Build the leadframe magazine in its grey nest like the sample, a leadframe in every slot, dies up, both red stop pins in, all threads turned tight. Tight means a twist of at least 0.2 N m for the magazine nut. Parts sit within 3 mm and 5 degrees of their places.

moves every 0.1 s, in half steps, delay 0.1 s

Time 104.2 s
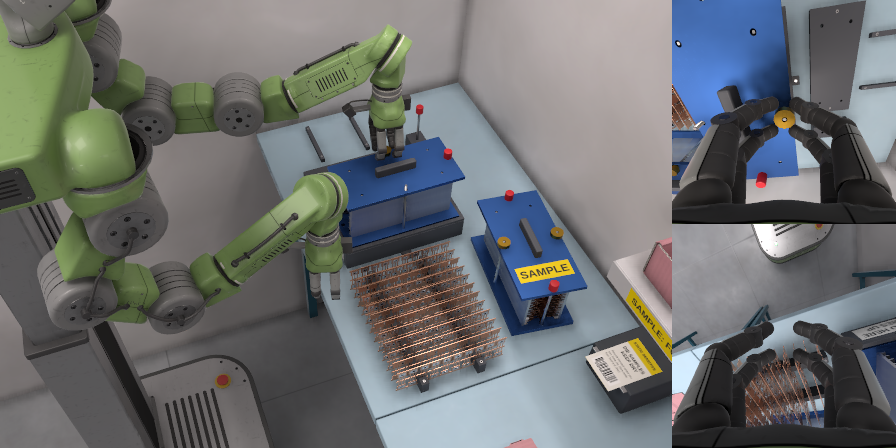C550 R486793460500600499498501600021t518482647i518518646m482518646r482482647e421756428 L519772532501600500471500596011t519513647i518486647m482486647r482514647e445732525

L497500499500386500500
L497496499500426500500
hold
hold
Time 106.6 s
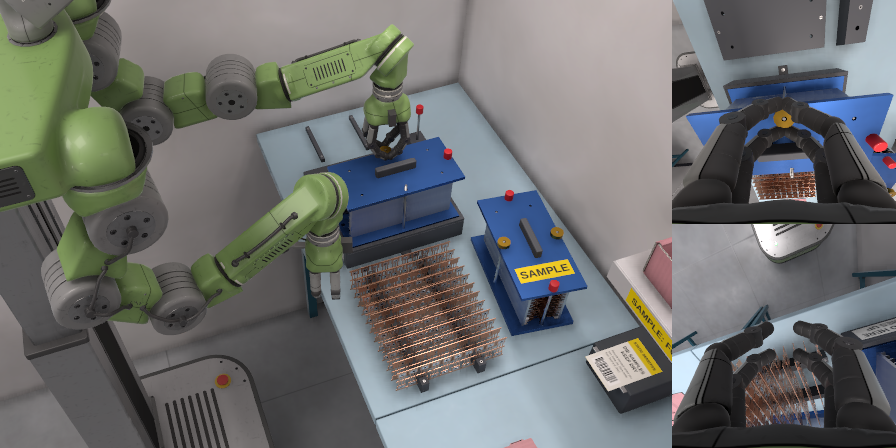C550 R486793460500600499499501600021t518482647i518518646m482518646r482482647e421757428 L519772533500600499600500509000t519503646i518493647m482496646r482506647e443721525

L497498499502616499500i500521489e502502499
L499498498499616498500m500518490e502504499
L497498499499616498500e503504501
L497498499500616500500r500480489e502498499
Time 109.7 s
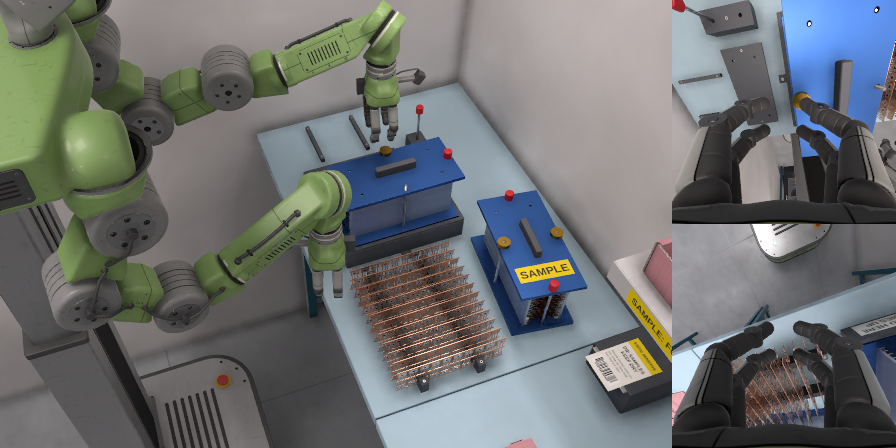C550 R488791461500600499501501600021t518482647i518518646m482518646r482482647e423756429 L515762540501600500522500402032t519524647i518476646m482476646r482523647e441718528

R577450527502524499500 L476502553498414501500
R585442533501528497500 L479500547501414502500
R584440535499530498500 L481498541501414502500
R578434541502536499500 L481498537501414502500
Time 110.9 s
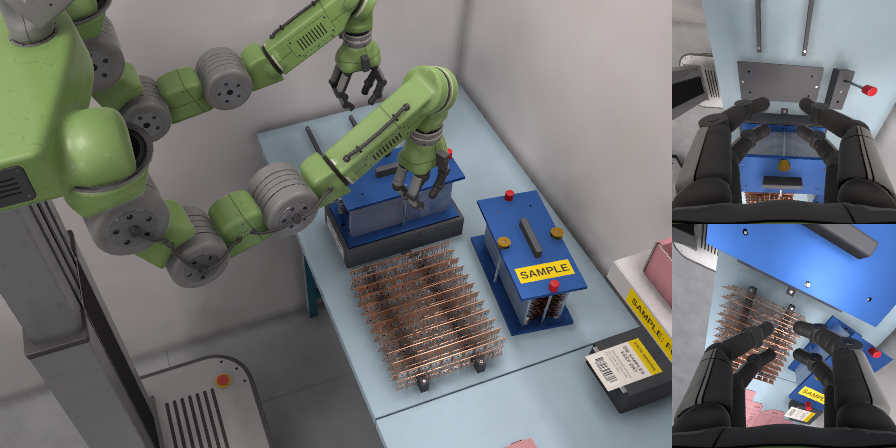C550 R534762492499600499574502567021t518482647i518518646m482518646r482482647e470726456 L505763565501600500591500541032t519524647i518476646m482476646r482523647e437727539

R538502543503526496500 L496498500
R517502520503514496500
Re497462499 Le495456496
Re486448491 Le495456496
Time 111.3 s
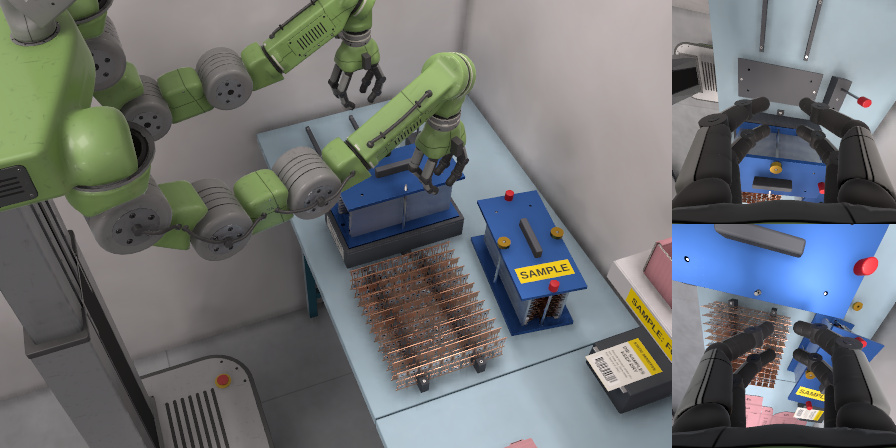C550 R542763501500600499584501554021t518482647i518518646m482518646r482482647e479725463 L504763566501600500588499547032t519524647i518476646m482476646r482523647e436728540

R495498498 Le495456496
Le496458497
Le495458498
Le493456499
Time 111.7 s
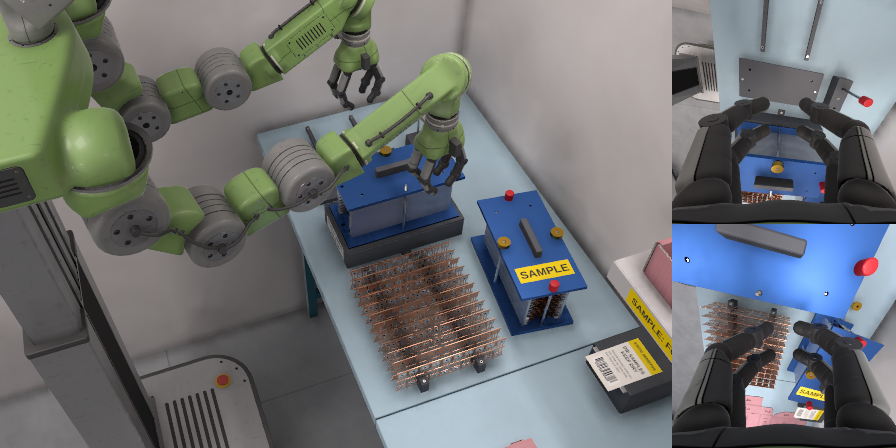C550 R541762501500600500584500555021t518482647i518518646m482518646r482482647e476718462 L504763566501600500589500546032t519524647i518476646m482476646r482523647e436728540

Le494456497
Le494456497
L498496496
Le496456497
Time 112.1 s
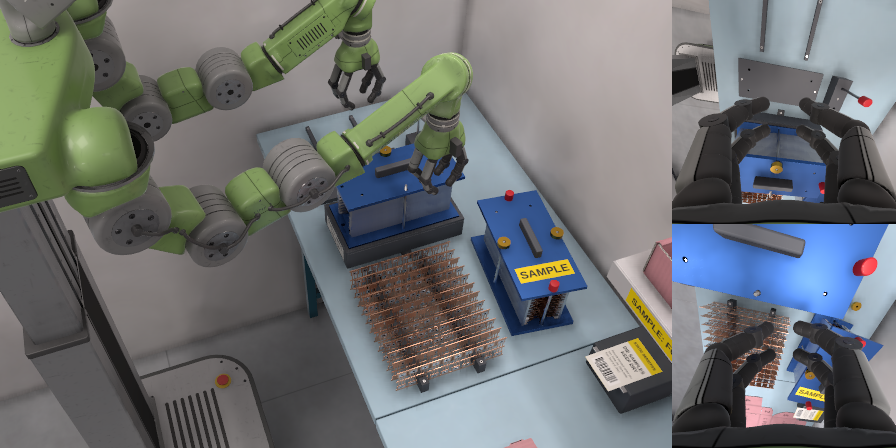C550 R542763501500600500584500555021t518482647i518518646m482518646r482482647e476718462 L504763566501600500589500546032t519524647i518476646m482476646r482523647e436728540

hold
L497498499
Le494456497
hold
hold
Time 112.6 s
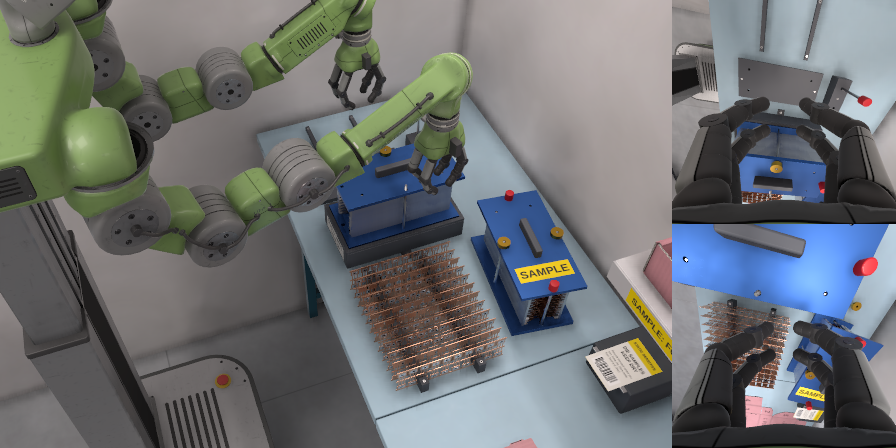C550 R542763501500600500584500555021t518482647i518518646m482518646r482482647e476718462 L505763566501600500589500546032t519524647i518476646m482476646r482523647e437728540

B502500500
B507501500
B516503500
B525505500
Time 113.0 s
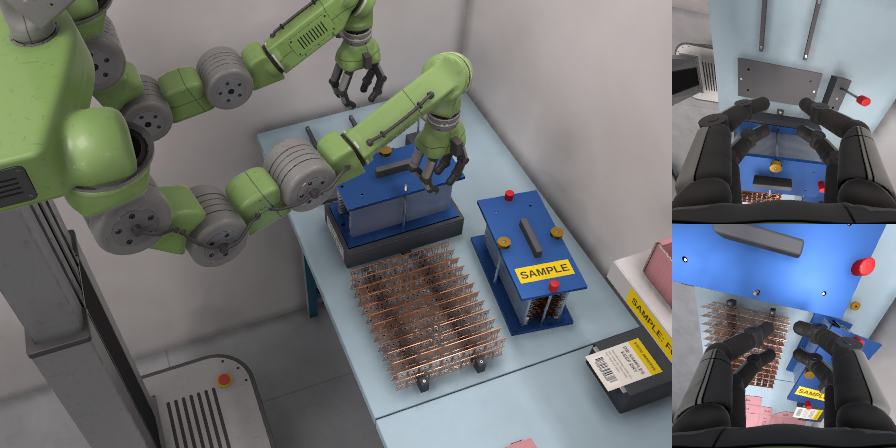C550 R542762501501600500584499555021t518482647i518518646m482518646r482482647e477718462 L505762566501600500589499546032t519524647i518476646m482476646r482523647e438728540

B534507500
B540508500
B545508500
B547508500
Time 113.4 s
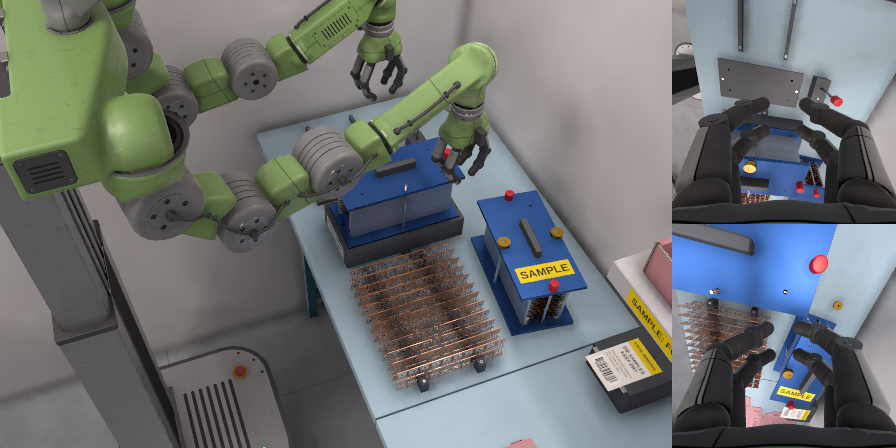C550 R558763510500600500584500555021t518482647i518518646m482518646r482482647e493718471 L521763575500600500589500546032t519524647i518476646m482476646r482523647e454728549

B549509500
B548509500
B546508500
B542507500
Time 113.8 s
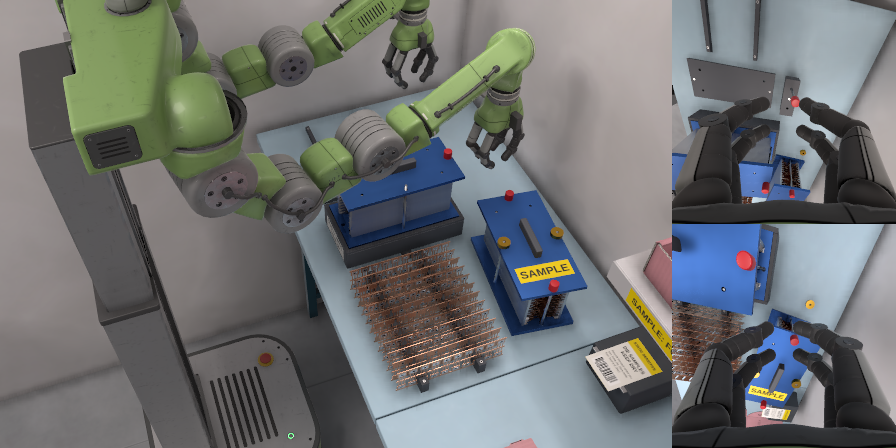C550 R574763519500600500584500555021t518482647i518518646m482518646r482482647e506718479 L537763584501600500589500546032t519524647i518476646m482476646r482523647e467728557

B537507499
B530506499
B522504500
L493494495500498500500 B513502501
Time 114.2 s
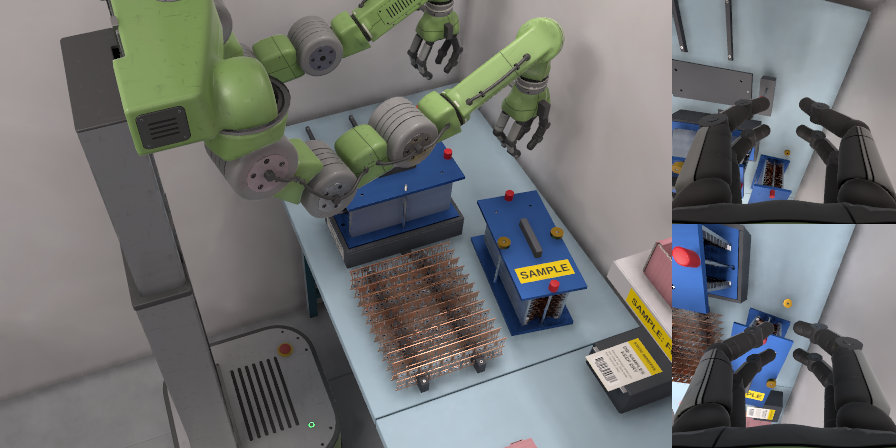C550 R587763526500600500584500554021t518482647i518518646m482518646r482482647e520718486 L550763591500600500589500546032t519524647i518476646m482476646r482523647e480728564

hold
R492494493 L492494493
hold
hold
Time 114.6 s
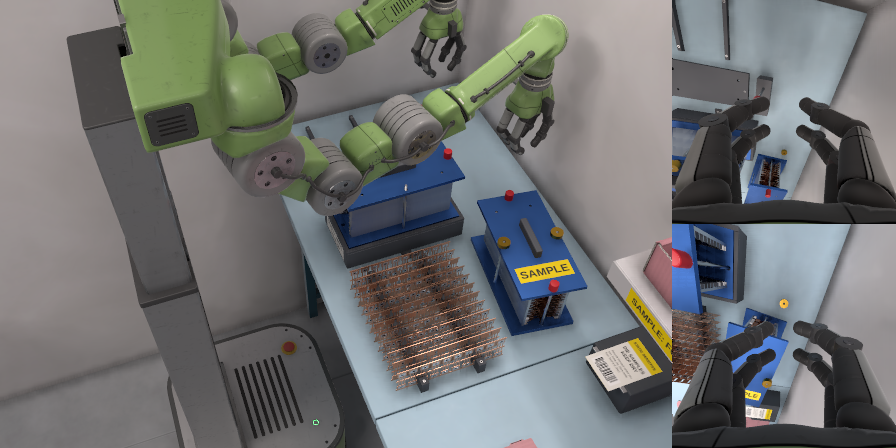C550 R588762527500600500584500555021t518482647i518518646m482518646r482482647e523719488 L551762592500600500588500547032t519524647i518476646m482476646r482523647e483727566

hold
hold
hold
hold
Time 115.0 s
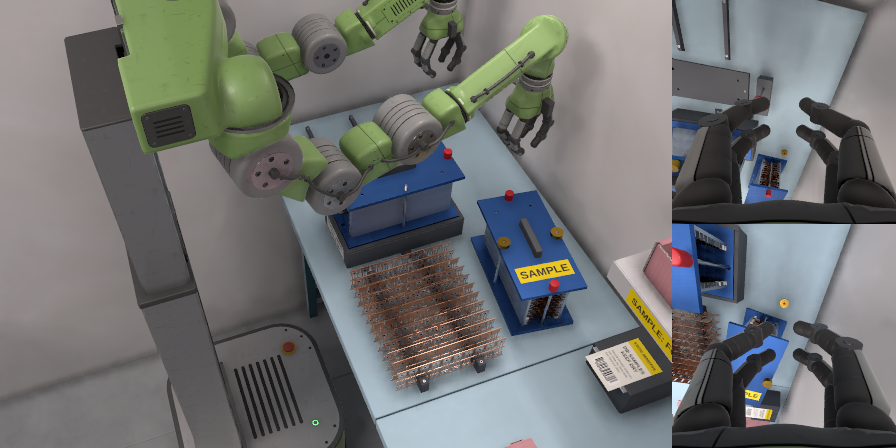C550 R589763527500600500584500555021t518482647i518518646m482518646r482482647e523718488 L552763592500600500588500547032t519524647i518476646m482476646r482523647e484727566

hold
hold
R495518498
R496542500
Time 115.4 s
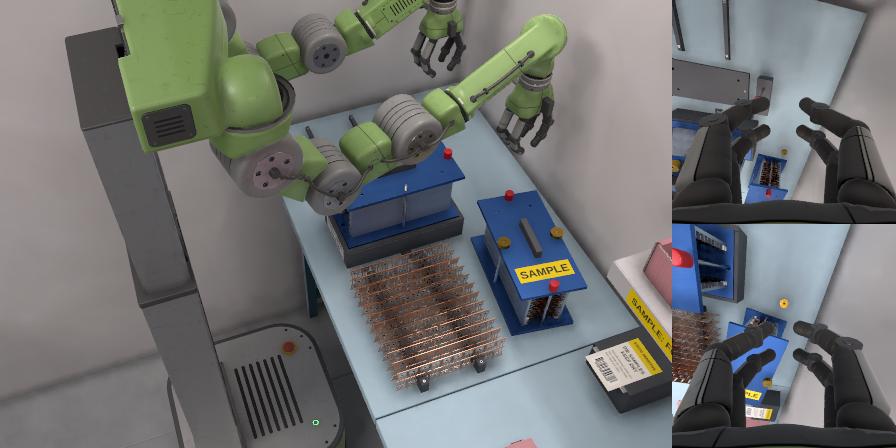C550 R588762527501600500584499555021t518482647i518518646m482518646r482482647e523718488 L551762592500600500588500547032t519524647i518476646m482476646r482523647e483727566

R496566500
R498576501
R497582499
R496582497
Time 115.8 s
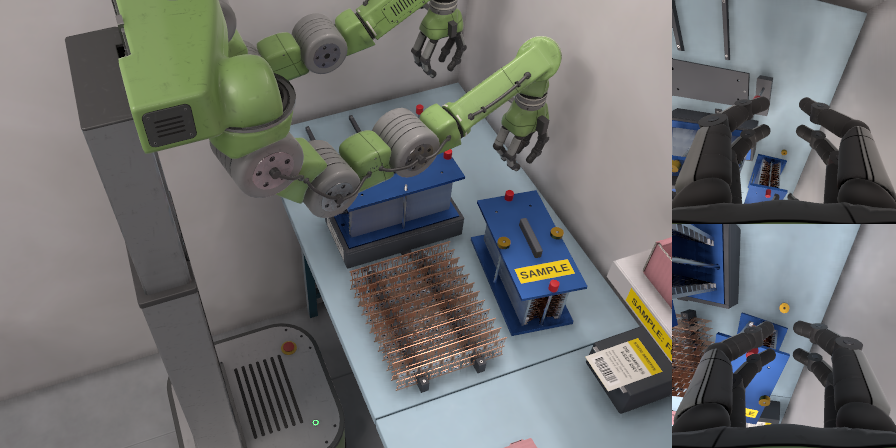C550 R588777527500600500584500555021t518482647i518518646m482518646r482482647e523726488 L552763592500600500588500547032t519524647i518476646m482476646r482523647e484727566

R495582496
R496580497
R497580499
R497578499
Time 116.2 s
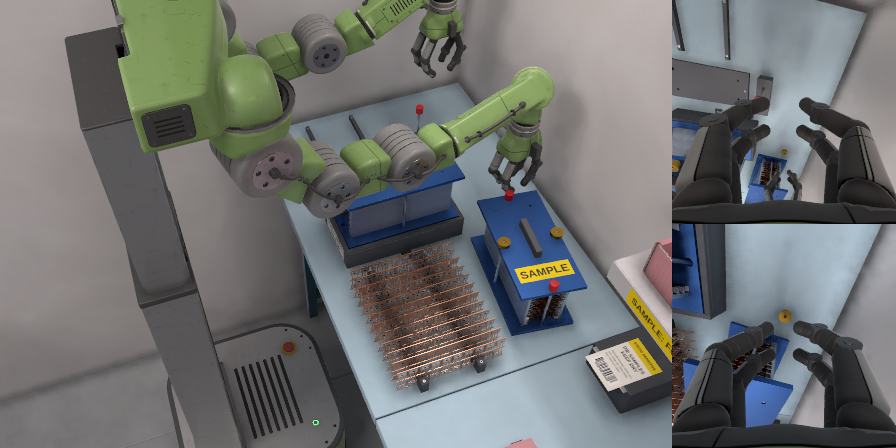C550 R588794527500600500584500555021t518482647i518518646m482518646r482482647e522734487 L551763592500600500588500547032t519524647i518476646m482476646r482523647e484727566

R496566497
R496548497
R496524497
R496508497
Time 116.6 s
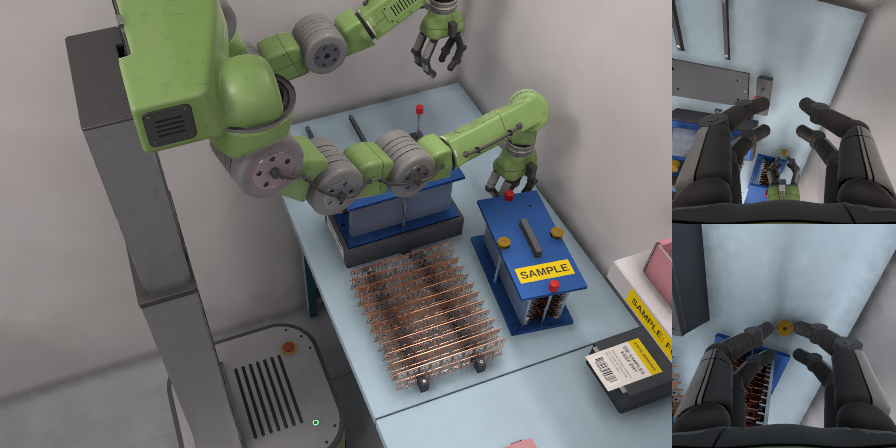C550 R588807527500600500584500554021t518482647i518518646m482518646r482482647e521738487 L551763592500600500588500547032t519524647i518476646m482476646r482523647e484727566

hold
hold
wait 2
R499512498
R499528498
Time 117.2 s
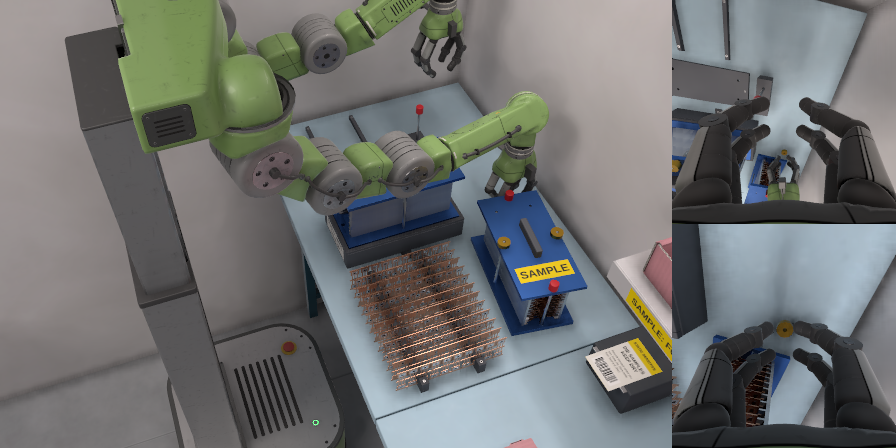C550 R588807527500600500584500555021t518482647i518518646m482518646r482482647e521739487 L551763592500600500588500547032t519524647i518476646m482476646r482523647e484727566

R499534498
R498532496500500500500
R496528497
R496526497
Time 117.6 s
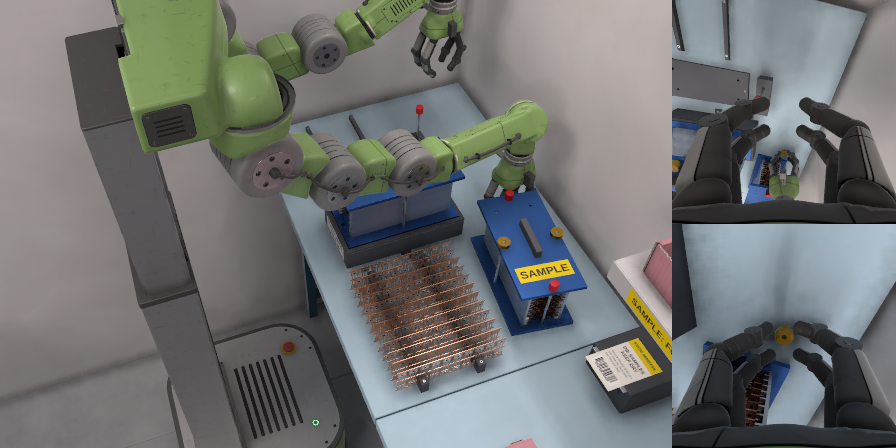C550 R588814527500600500584500555021t518482647i518518646m482518646r482482647e523738488 L551763592500600500588500547032t519524647i518476646m482476646r482523647e484727566

R496514497
hold
hold
hold
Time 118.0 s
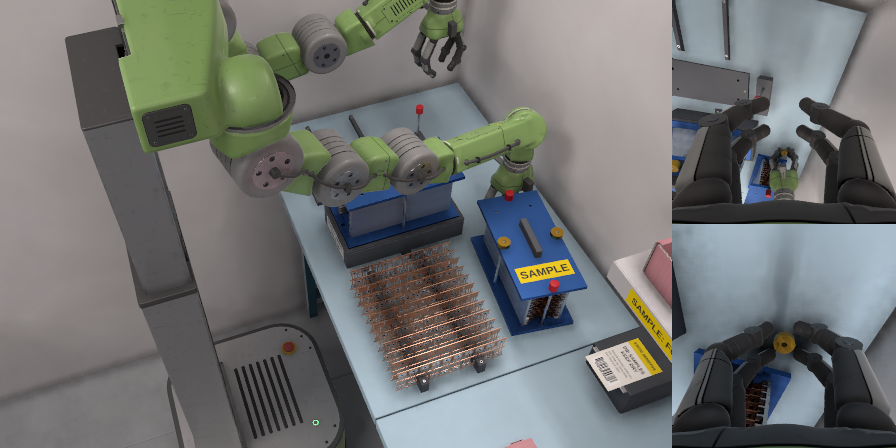C550 R588818527500600500584500554021t518482647i518518646m482518646r482482647e523738488 L551763592500600500588500547032t519524647i518476646m482476646r482523647e484727566

hold
hold
R496496497
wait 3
Rt500505500i500495500m500495500r500506500
hold
Rt500505500
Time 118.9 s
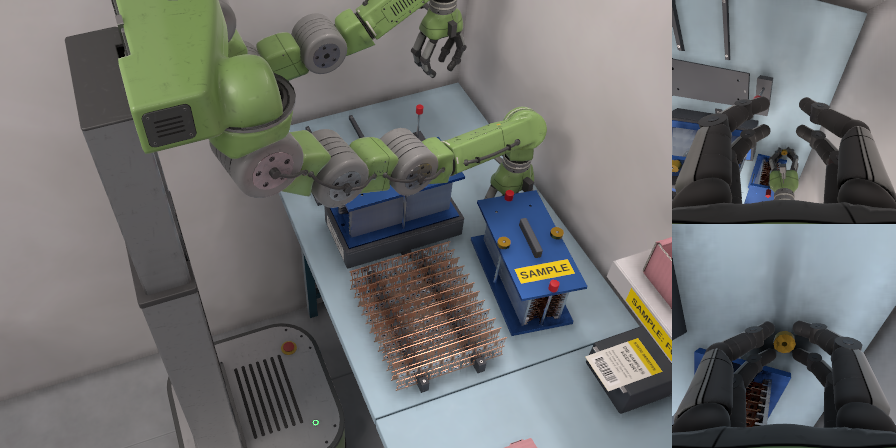C550 R588818527500600500584500555017t518484647i518517647m482517647r482483647e523738488 L551763592500600500588500547032t519524647i518476646m482476646r482523647e484727566

Rt500505500i500495500m500495500r500506500
Rt500505500i500495500m500495500r500506500
Rt500505500i500495500m500495500r500506500
Rt500505500i500495500m500495500r500506500
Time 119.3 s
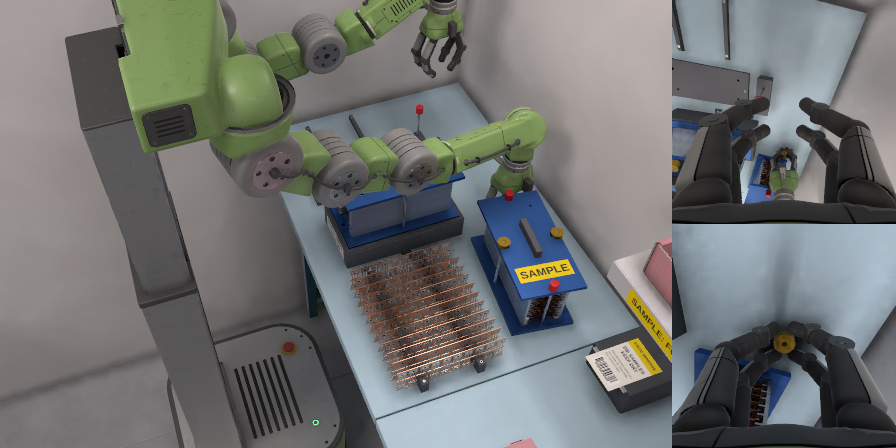C550 R588818527500600500584500555005t518490647i518511647m482511647r482490647e523738488 L551763592500600500588500547032t519524647i518476646m482476646r482523647e484727566

Rt500505500i500495500m500495500
Ri500495500m500495500
Rt500504498i500495498m500495498r500506497
Rt500508496i500489495m500489495r500512494
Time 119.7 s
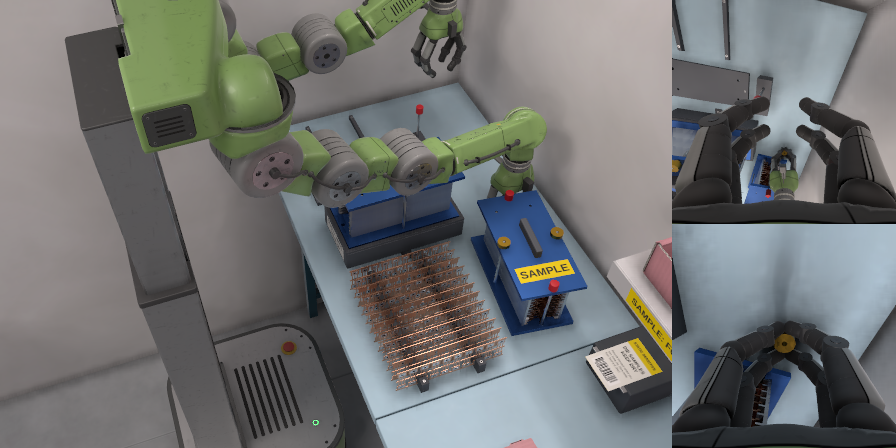C550 R588818527500600500584500555000t518494647i518508647m482507647r482493648e523738488 L551763592500600500588500547032t519524647i518476646m482476646r482523647e484727566

Ri500489495
R496492497i500489495m500489495r500512495
R496482497
R496464497i500489495
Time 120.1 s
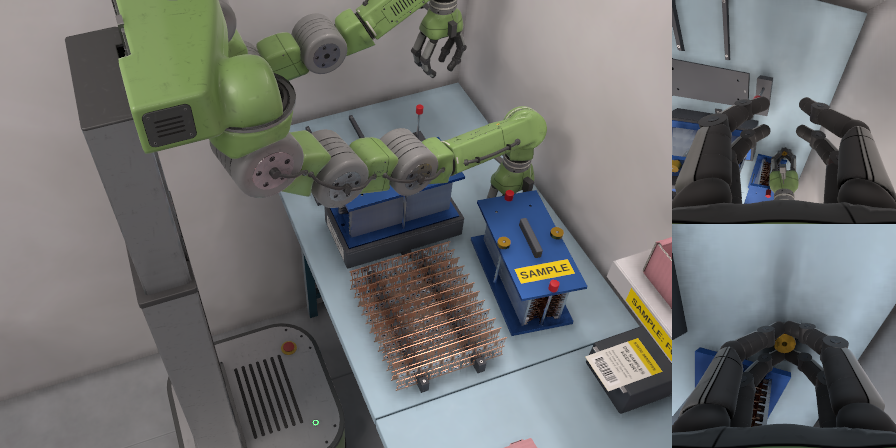C550 R588817527500600500584500555000t518495646i518507647m482506647r482495647e523738488 L551763592500600500588500547032t519524647i518476646m482476646r482523647e484727566

R496444497t500508497
R498424496i500488495m500488495r500512494
R499408498t500509496i500487494m500487494r500513493
R499396498t500510495i500486493m500486493r500515492
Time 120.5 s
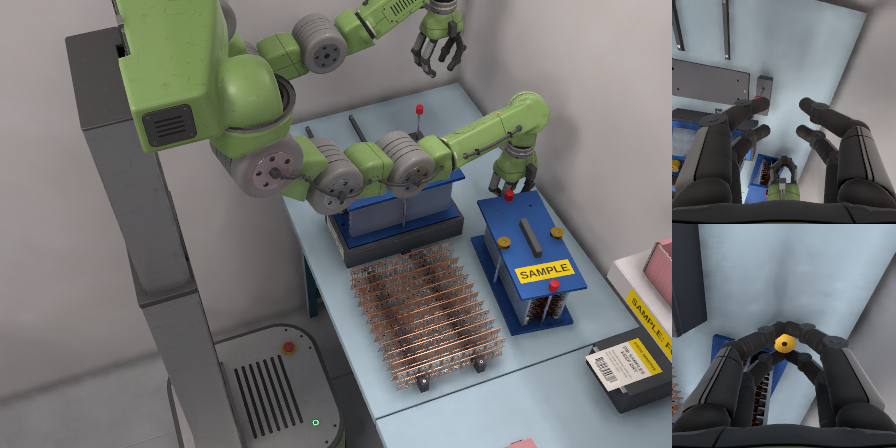C550 R588805527501600500584499555000t518495647i518507647m482506647r482495647e521739487 L551763592500600500588500547032t519524647i518476646m482476646r482523647e484727566

R497394499r500515493
R496394497r500512494
R496394497
R497394499
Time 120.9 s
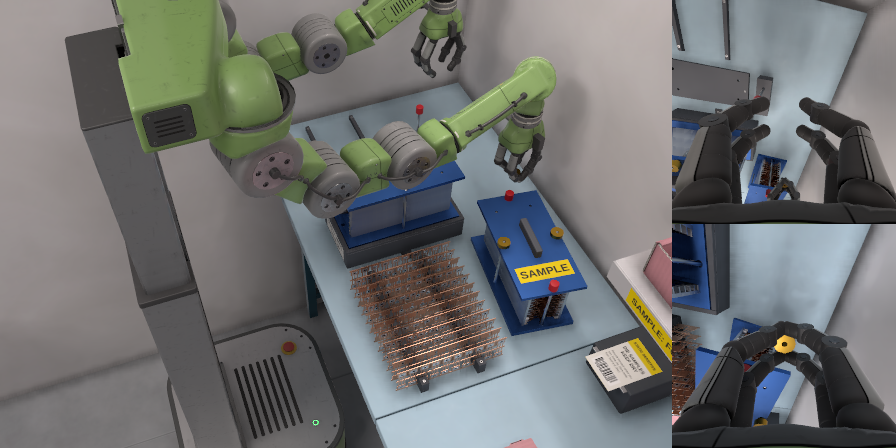C550 R588783527501600500584499555000t519498646i518504646m482504645r482498646e522733487 L551763592500600500588500547032t519524647i518476646m482476646r482523647e484727566

R499396498
R497410499
R498430496
R496456497
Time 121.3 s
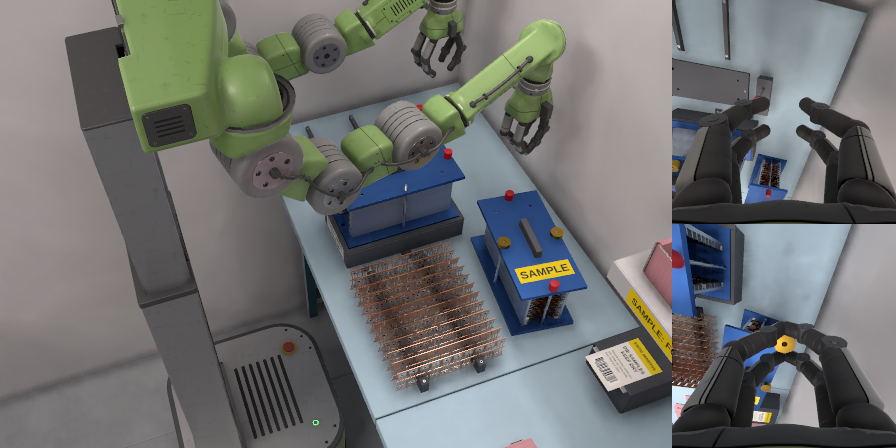C550 R588764527501600500584499555000t519498646i518504646m482504645r482498646e524722488 L551763592500600500588500547032t519524647i518476646m482476646r482523647e484727566

hold
Re504476500
hold
R496498497
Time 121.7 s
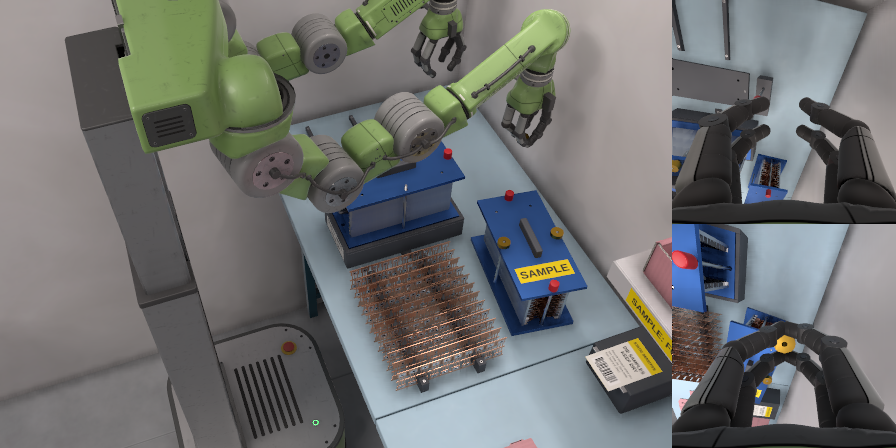C550 R588760527500600500584500554000t519498646i518504646m482504645r482498646e524717489 L551763592500600500588500547032t519524647i518476646m482476646r482523647e484727566

hold
B497499500
B487497500
B472495500
B458492500
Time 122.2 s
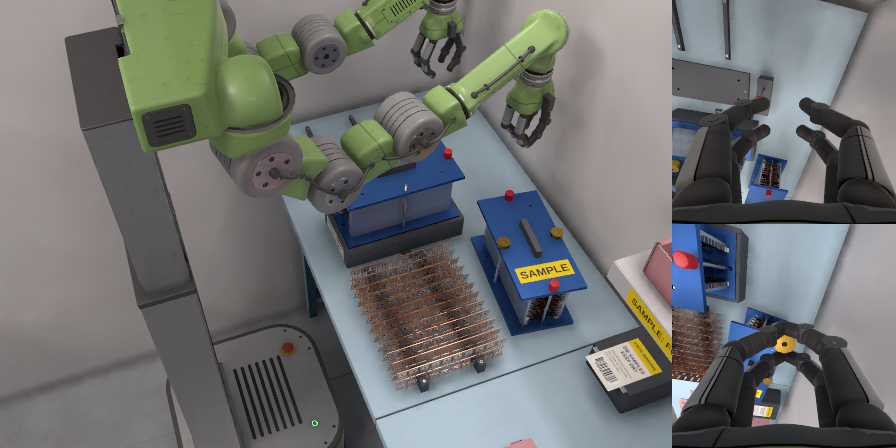C550 R588761527500600500584500554000t519498646i518504645m482504645r482498646e522717488 L551763592500600499588500547032t519524647i518476646m482476646r482523647e482727565

B447489500
B441488500
B438487500
B440488500
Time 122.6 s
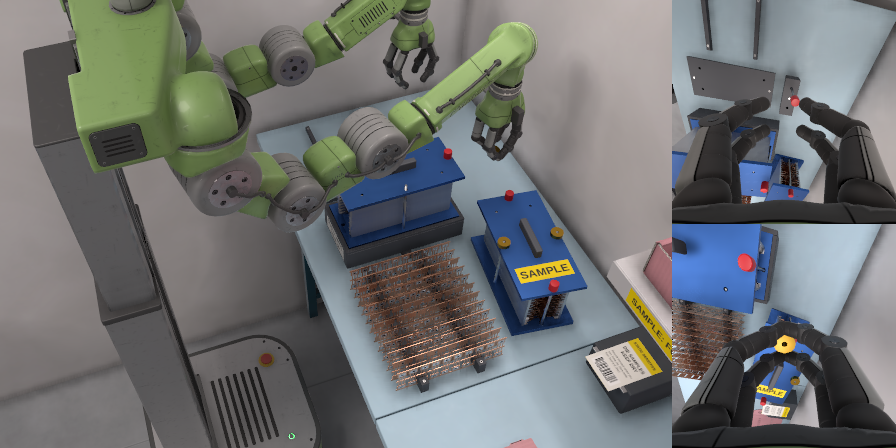C550 R569760516500600500584500555000t519498646i518504645m482504645r482498646e504717477 L532762581500600500588500547032t519524647i518476646m482476646r482523647e463727554

B446489500
B457491500
B470494500
B484497500
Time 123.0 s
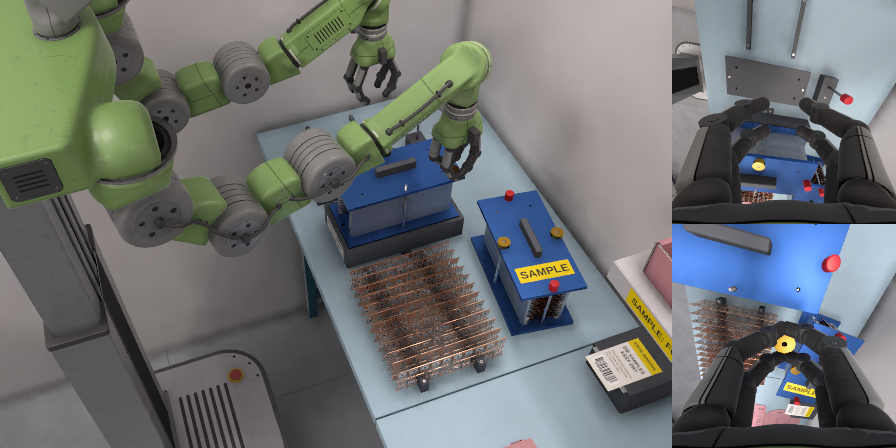C550 R548760503500600500584500555000t519498646i518504645m482504645r482498646e485717466 L511762568501600500588500547032t519524647i518476646m482476646r482523647e445727543

hold
hold
hold
hold
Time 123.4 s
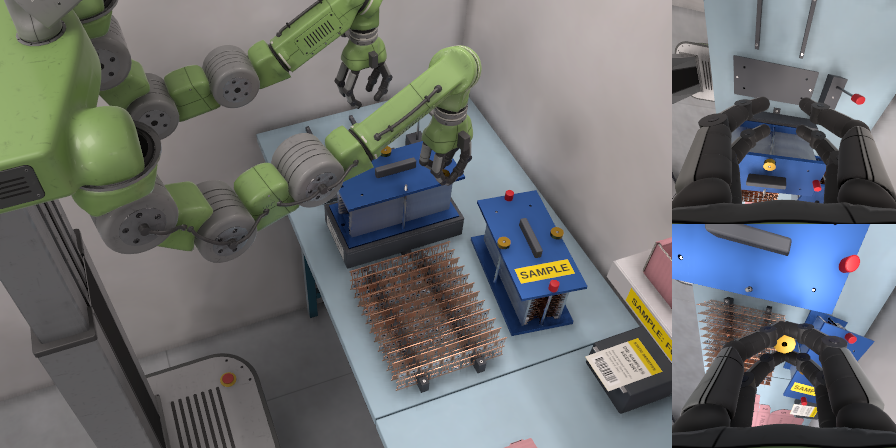C550 R545760502500600500584500555000t519498646i518504645m482504645r482498646e481717464 L509763567500600500588500547032t519524647i518476646m482476646r482523647e441728541

hold
R487492493500500500500
hold
R499498498
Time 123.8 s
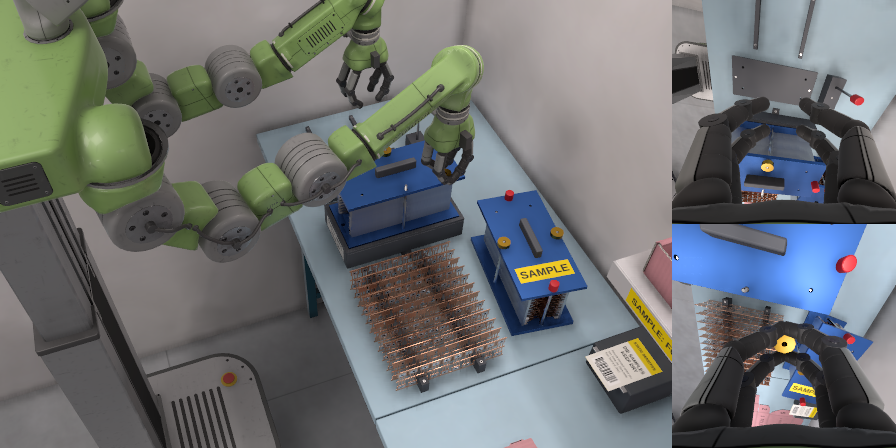C550 R545760502500600500584500554000t519498646i518504645m482504645r482498646e481717463 L508762567500600500588500547032t519524647i518476646m482476646r482523647e440727541

hold
hold
R495498498500480500500
R487498498500458500500
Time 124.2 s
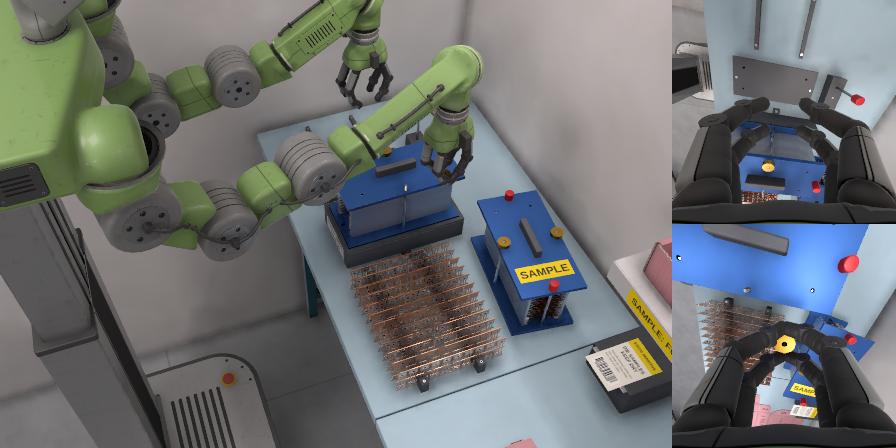C550 R546760502499600499584501554000t519498646i518504645m482504645r482498646e481717464 L509763567500600500588500547032t519524647i518476646m482476646r482523647e441727541

R483498498500434500500
R483500498500418500500
R484500499500408500500
R484502499500406500500
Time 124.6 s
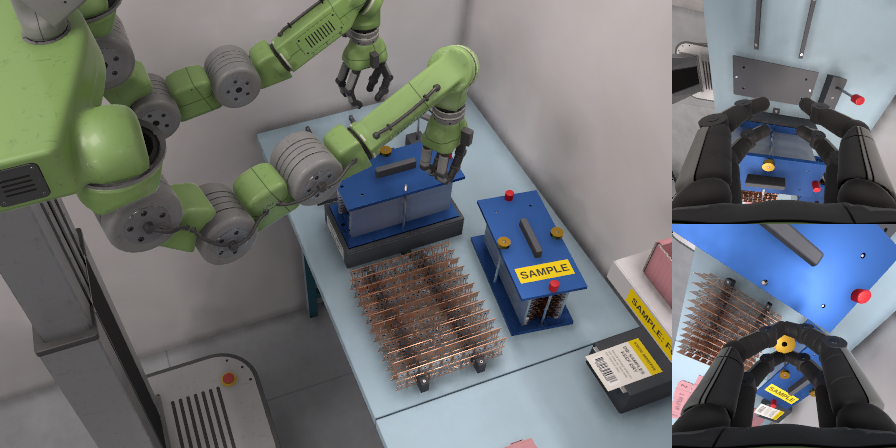C550 R544760502500600499554501584000t519498646i518504645m482504645r482498646e479716463 L508762567500600500588500547032t519524647i518476646m482476646r482523647e441727541

R486502498501406502500
R486502498501406502500
R483500498500406500500e492498497 L496498497
R481500499500406500500e491506500
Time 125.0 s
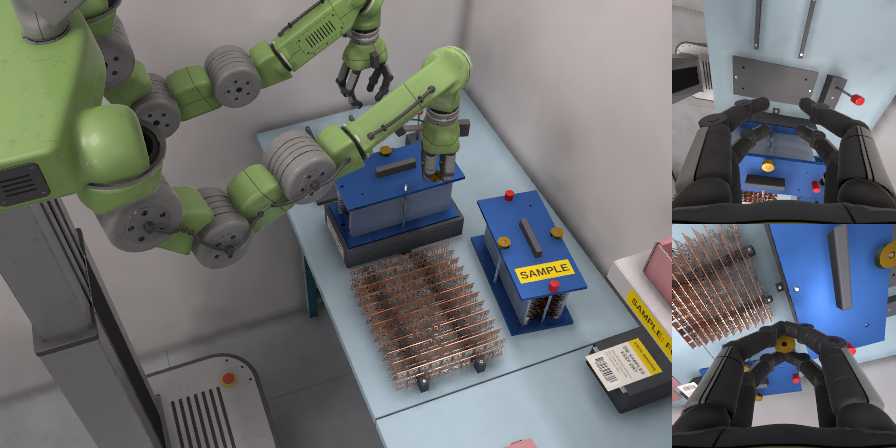C550 R541761503500600500489500599000t519498646i518504645m482504645r482498646e477714462 L509763567500600500588500547032t519524647i518476646m482476646r482523647e441727541

R483500498500406500500e493506499
R486500498500406500500e495504498
R484502499500406500500e494504501
R484502499500406500500e494506501
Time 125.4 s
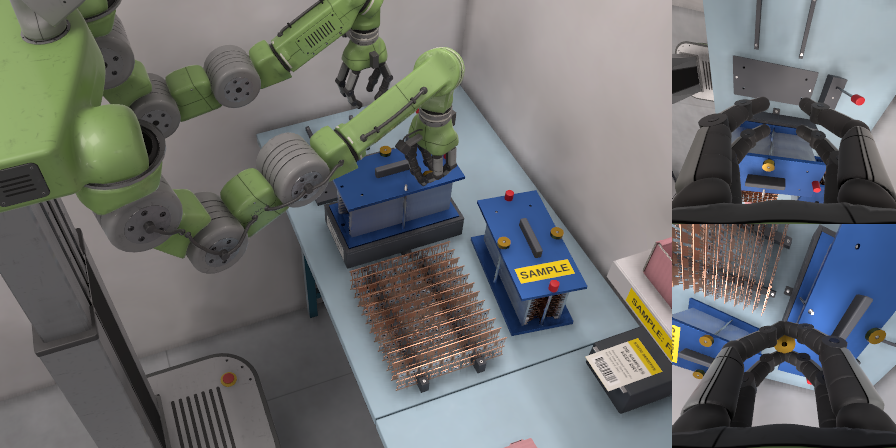C550 R538761502500600500429500571000t519498646i518504645m482504645r482498646e474715462 L508763567500600500588500547032t519524647i518476646m482476646r482523647e441727541

R484500499500406500500e493506499
R483502498501406502500e493502499
R483502498501406502500e494504501
R483502498500404500500
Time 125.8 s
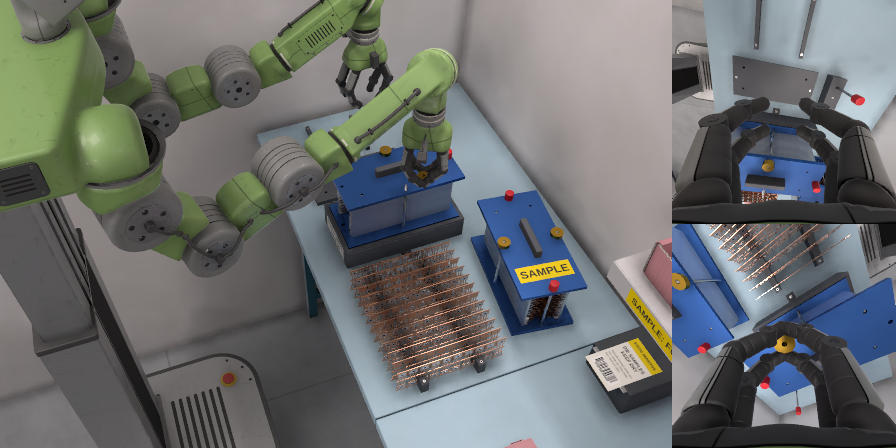C550 R535762503500600500401500511000t519498646i518504645m482504645r482498646e472717461 L508763567500600500588500547032t519524647i518476646m482476646r482523647e441727541

R484502499500404500500e493502499
R482502500500406500500e493504499
R481502499500406500500e493508499
R481504499500406500500e490506498
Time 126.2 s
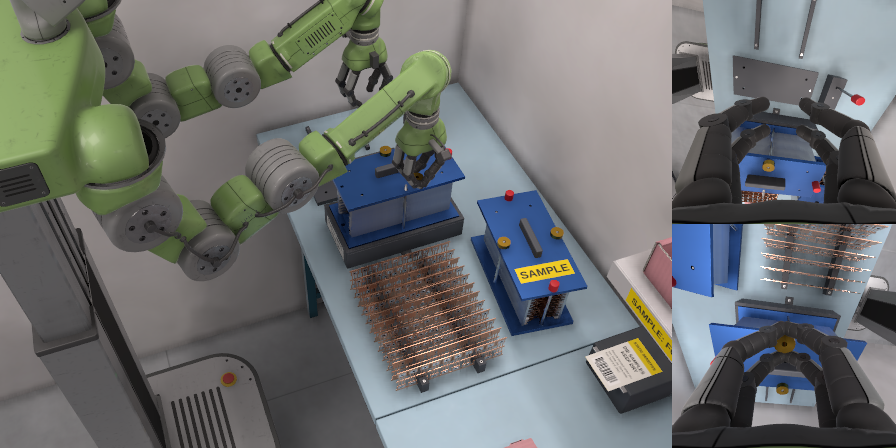C550 R532763503500600500416500446000t519498646i518504645m482504645r482498646e469717460 L508763567500600500588500547032t519524647i518476646m482476646r482523647e441728541

R481504499500406500500e490508498
R481504499500406500500e490504498
R479506499500406500500e490506498
R480504501500406500500e490502498
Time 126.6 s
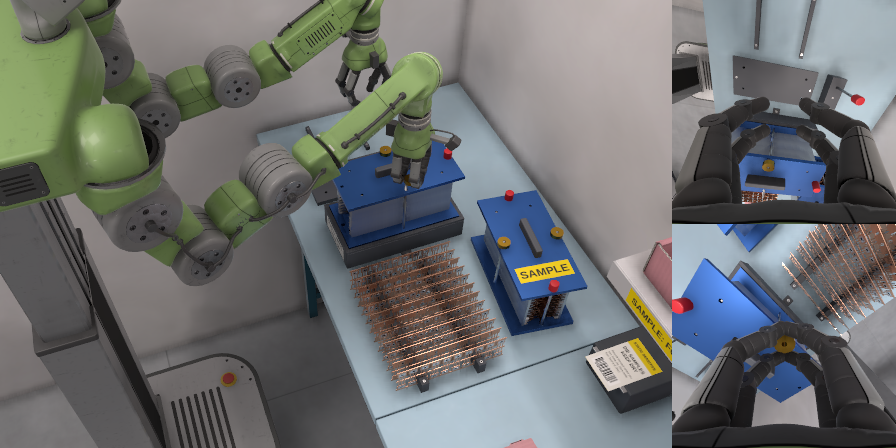C550 R529764503500600500468500405000t519498646i518504645m482504645r482498646e467719460 L508763567500600500588500547032t519524647i518476646m482476646r482523647e441727541

R481506499501406502500e492506497
R483504498501410502500e492502497 Le504502503
R486504498500426500500e495508498
R488502499500448500500
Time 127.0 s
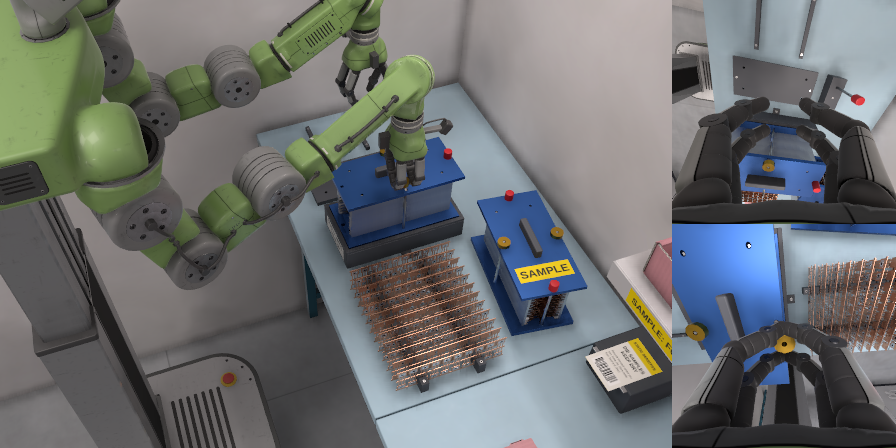C550 R525765503500600500533500406000t519498646i518504645m482504645r482498646e464720459 L508763567500600500588500547032t519524647i518476646m482476646r482523647e441728541

R492502497500472500500
hold
hold
R502500504500494500500t500509495i500486493m500486493r500514492
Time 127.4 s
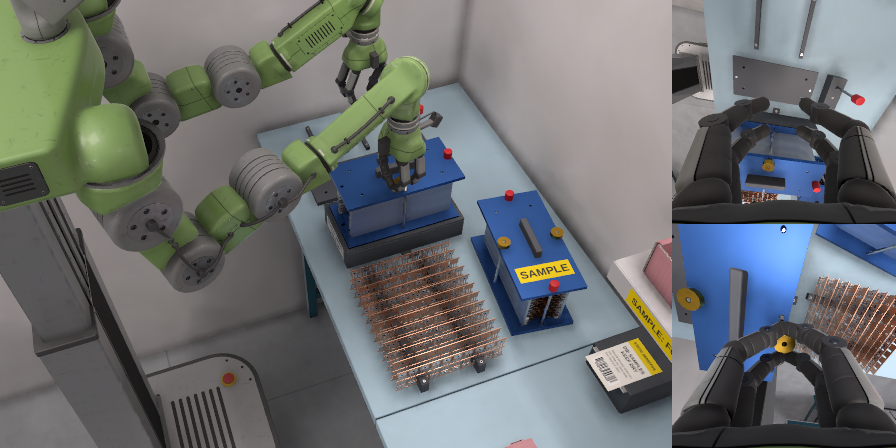C550 R524766503500600500556500417000t519498646i518504645m482504645r482498646e463720458 L508763567500600500588500547032t519524647i518476646m482476646r482523647e441728541

R506502508500486500500t500511494i500483491m500483491r500518490
R512504510500478500500m500482491
R513508511500476500500t499512494i500482491
R510508511500480500500
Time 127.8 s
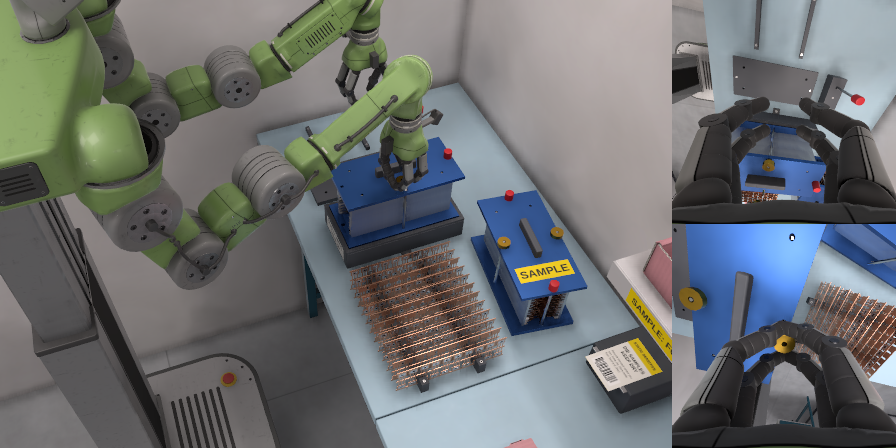C550 R525767505500600500563500422000t519497646i518504645m482504646r482497646e464720460 L508763567500600500588500547032t519524647i518476646m482476646r482523647e441728541

R505508506502488499500
R500510500502494499500
R498512496t500511494i500484491m500483491r500517491
R496512497
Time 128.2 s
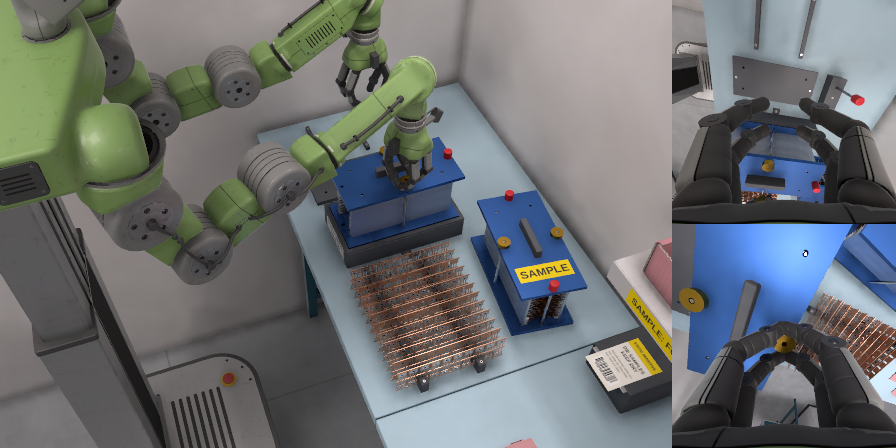C550 R527769507500600500571500429000t519497646i518504646m482504646r482498646e466720461 L508763567500600500588500547032t519524647i518476646m482476646r482523647e441728541

R497512499
R497508499i500483491
Rm500482490r500518490
hold
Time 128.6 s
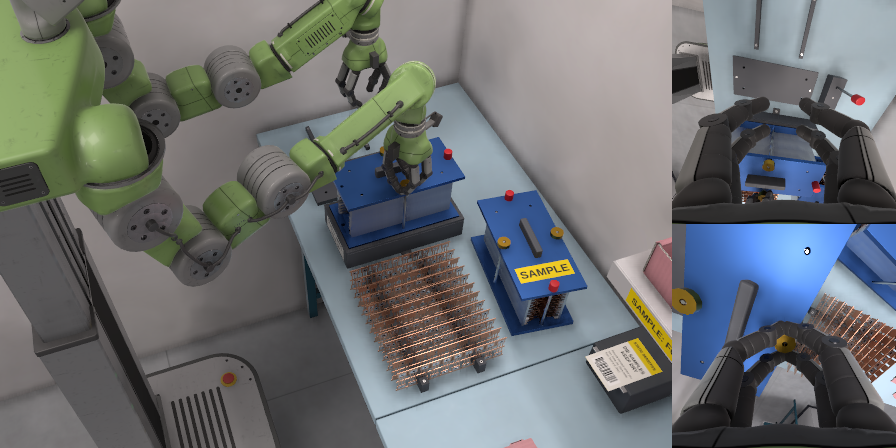C550 R527771507500600500571500429000t519497646i518504646m482504646r482498646e466721461 L508763567500600500588500547032t519524647i518476646m482476646r482523647e441728541

Rt499512494i500482490
R496500497500502500500
R496500497500512500500
R497500499500528500500i500483491
R496500497500564500500i500483491
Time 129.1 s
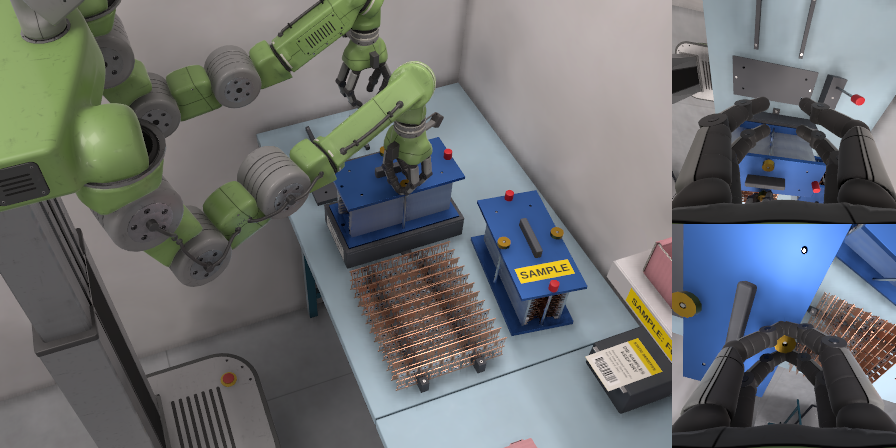C550 R527771507500600500567500425000t519497646i518504645m482505646r482497646e466722461 L508763567500600500588500547032t519524647i518476646m482476646r482523647e441728541

R496500497500600500500
R498500496500618500500
R496500497500620500500r500517491
R496500497500622500500t500512494m500482491
